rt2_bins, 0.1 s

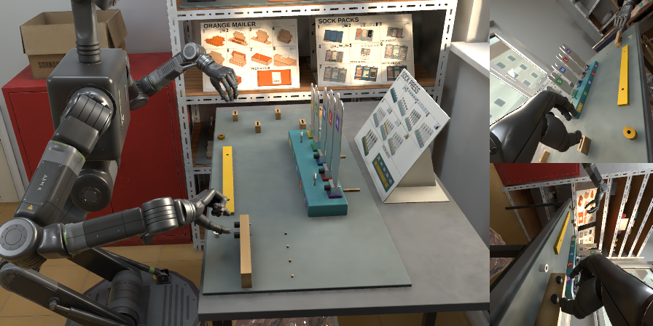R 353 -344 76, 76 8 -65, 8 97 21, 27, tips 15 18 124, 15 76 126, 6 43 74, -10 40 66, -21 39 59. L 411 310 155, 38 -23 -90, -50 76 -41, 27, tips 15 -26 125, 24 -68 125, 6 -68 126, -10 -40 66, -21 -39 60. Base. Camera 331 -1367 807, 7 87 -48, 99 -10 -4

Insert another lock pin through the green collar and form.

0 132 126 122 129 128 128 184 128 128 128 128 128 128 128 128 128 128 128 128 128 128 128 128 128 128 128 128 128 183 128 128 128 128 128 128 128 128 128 128 128 128 128 128 128 128 128 128
